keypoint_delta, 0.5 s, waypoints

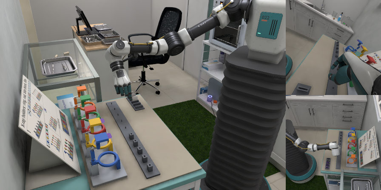R -71 562 1018, 19 98 -5, 23 -10 -97, 5, tips 15 32 125, 16 62 126, 6 43 74, -10 40 66, -21 39 60. Base. Camera 686, 0 48 88, 100 1 0

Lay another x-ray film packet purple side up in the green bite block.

R498501508500499495498499504t500500500i500500500m500500499l500500499 B501501500
